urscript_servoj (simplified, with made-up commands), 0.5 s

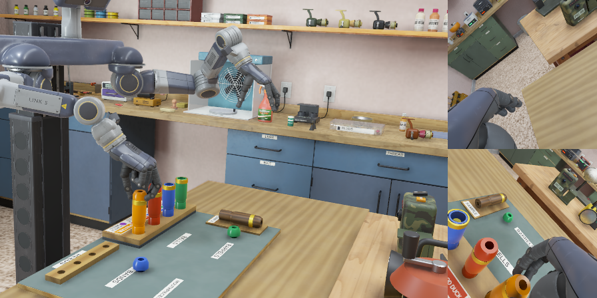R joints 69 96 -98 106 86 -43 15, 495 -231 134, 0 5 -100, 90 43 2, 26, tips 15 23 124, 25 63 125, 5 64 124, -10 42 56, -22 42 51. L joints 48 92 -55 88 63 -98 40, 559 275 315, -1 0 -100, -99 -17 1, 96, tips 15 12 123, 21 -106 124, 4 -106 125, -13 -107 122, -28 -104 102. Torso joints 534. Base. Camera 1200 -1143 511, -46 86 -22, 88 48 6
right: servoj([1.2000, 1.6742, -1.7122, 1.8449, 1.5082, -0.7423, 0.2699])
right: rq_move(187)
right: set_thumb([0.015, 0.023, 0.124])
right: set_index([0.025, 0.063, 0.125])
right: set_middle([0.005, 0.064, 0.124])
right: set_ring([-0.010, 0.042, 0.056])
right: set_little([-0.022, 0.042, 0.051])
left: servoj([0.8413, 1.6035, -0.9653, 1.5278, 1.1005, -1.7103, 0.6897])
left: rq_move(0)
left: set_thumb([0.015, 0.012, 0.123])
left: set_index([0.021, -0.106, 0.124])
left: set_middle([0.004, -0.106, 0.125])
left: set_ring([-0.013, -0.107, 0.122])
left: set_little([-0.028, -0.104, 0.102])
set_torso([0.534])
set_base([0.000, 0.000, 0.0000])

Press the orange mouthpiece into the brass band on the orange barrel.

right: servoj([1.2028, 1.6752, -1.7096, 1.8471, 1.5105, -0.7450, 0.2696])
right: rq_move(161)
right: set_thumb([0.015, 0.018, 0.124])
right: set_index([0.025, 0.069, 0.125])
right: set_middle([0.005, 0.069, 0.124])
right: set_ring([-0.010, 0.043, 0.056])
right: set_little([-0.021, 0.041, 0.052])
left: servoj([0.8420, 1.6034, -0.9649, 1.5291, 1.1009, -1.7110, 0.6901])
set_base([0.000, 0.000, -0.0001])
